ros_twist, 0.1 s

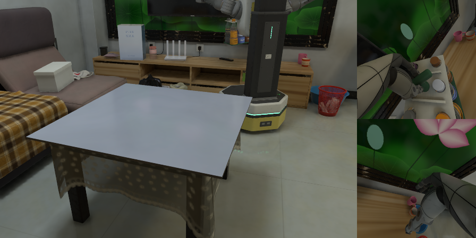R 433 -441 904, 0 0 -100, 63 -78 0, 99, tips 9 -6 134, 25 109 135, 7 108 135, -11 109 131. L 623 -78 847, 0 0 -100, -57 82 0, 13, tips 16 -37 134, 26 -66 135, 6 -66 135, -11 -47 60. Base. Camera -2100 1082 1022, 90 -19 -40, -21 -98 0

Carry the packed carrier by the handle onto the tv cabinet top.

right_twist: {linear: {x: 0.000, y: 0.000, z: 0.000}, angular: {x: 0.00, y: 0.00, z: 0.00}}
right_gripper: {position: 0.099}
right_thumb: {thumb_x: 0.000, thumb_y: 0.000, thumb_z: 0.000}
right_index: {index_x: 0.000, index_y: 0.000, index_z: 0.000}
right_middle: {middle_x: 0.000, middle_y: 0.000, middle_z: 0.000}
right_ring: {ring_x: 0.000, ring_y: 0.000, ring_z: 0.000}
left_twist: {linear: {x: -0.003, y: 0.000, z: 0.002}, angular: {x: 0.00, y: 0.00, z: 0.00}}
left_gripper: {position: 0.000}
left_thumb: {thumb_x: 0.000, thumb_y: 0.000, thumb_z: 0.000}
left_index: {index_x: 0.000, index_y: 0.000, index_z: 0.000}
left_middle: {middle_x: 0.000, middle_y: 0.000, middle_z: 0.000}
left_ring: {ring_x: 0.000, ring_y: 0.000, ring_z: 0.000}
cmd_vel: {linear: {x: -0.012, y: -0.100}, angular: {z: -0.43}}
